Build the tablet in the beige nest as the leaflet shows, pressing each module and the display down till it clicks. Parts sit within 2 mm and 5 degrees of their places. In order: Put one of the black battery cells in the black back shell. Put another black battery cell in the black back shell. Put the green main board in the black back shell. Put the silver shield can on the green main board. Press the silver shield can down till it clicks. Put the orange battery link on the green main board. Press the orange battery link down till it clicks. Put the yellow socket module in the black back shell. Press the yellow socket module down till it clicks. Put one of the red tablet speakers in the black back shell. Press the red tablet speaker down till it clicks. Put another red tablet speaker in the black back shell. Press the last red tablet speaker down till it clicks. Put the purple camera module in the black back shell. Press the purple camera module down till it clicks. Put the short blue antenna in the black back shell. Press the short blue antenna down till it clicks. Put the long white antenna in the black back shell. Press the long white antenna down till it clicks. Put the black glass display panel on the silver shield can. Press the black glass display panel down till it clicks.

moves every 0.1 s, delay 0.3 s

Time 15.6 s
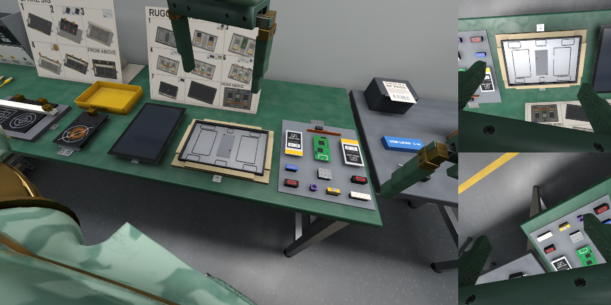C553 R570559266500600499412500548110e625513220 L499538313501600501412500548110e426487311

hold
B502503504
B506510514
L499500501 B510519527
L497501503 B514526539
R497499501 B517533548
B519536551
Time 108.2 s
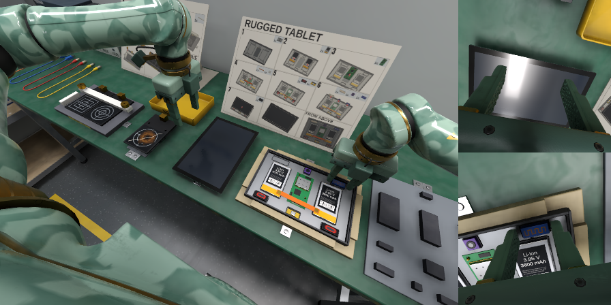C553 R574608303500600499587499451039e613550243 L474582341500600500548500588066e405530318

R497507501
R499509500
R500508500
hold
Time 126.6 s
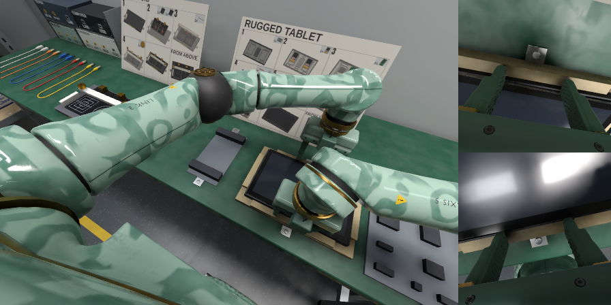C553 R539607278504600507587500451066e605553251 L561607318494599489587500450066e492549316

R506501512 L492502488
R502503504 L497504495
R500505500 L500506498
R500506500 L500506499
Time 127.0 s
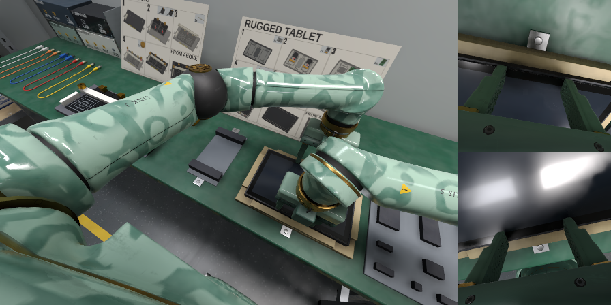C553 R542606283504600507587500451066e606551251 L558605314494599489587500450066e489548318

L500506499
hold
hold
R500496500 L500498499
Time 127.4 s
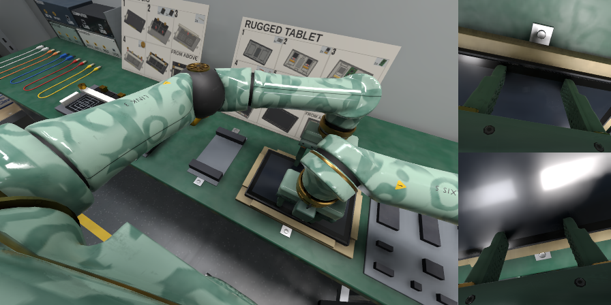C553 R542607284505600507587499451067e606552251 L558606313494599490587500450066e489549318

R501487499 L499489500
R504473497 L496475502
R508463493 L490463505
R516460487 L482460512
R524462483 L475461518
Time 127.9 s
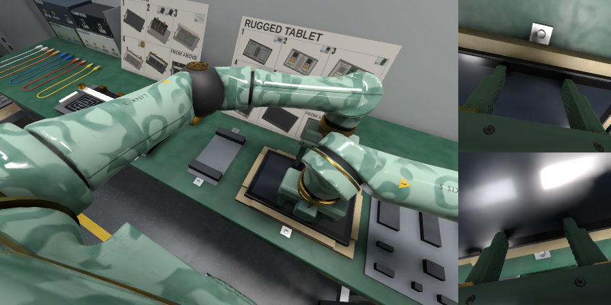C553 R542603283504600507587500451066e606548250 L557603313494599489587500450066e488545319

R530468480 L470467520
R531475478 L469475521
R525484482 L474484517
R516492488 L483491511
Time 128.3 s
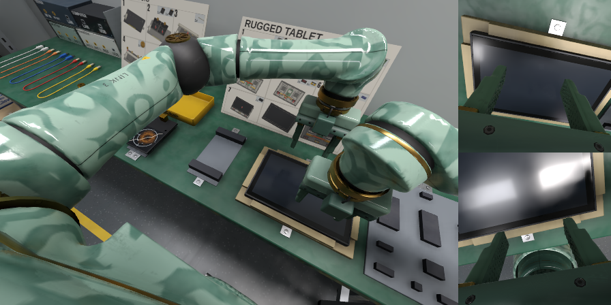C553 R551587278504600508587500451066e616538242 L549586319495599489587499450066e478535325

R509496493 L491496506
L497499502
L499500500
hold
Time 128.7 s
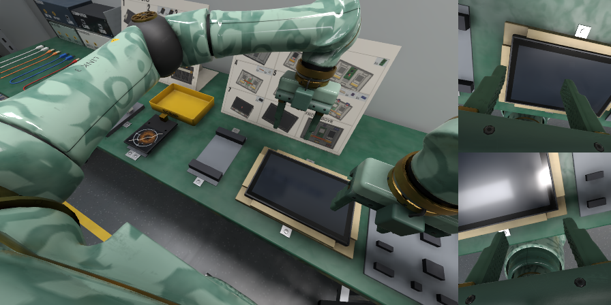C553 R560581271504600508587500451066e622535233 L539580325494599489587499450066e470533328

hold
hold
hold
hold
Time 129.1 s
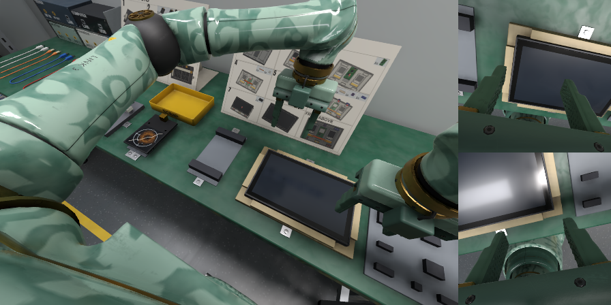C553 R560581271504600507587500451066e622535234 L539580326494599489587500450066e470533328

hold
hold
hold
hold
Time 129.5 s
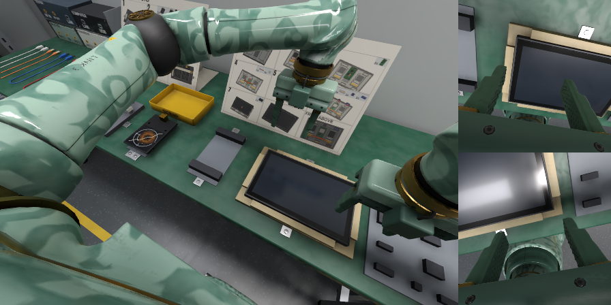C553 R560581271504600507587500451066e622535234 L539580326494599489587500450066e470533328

done
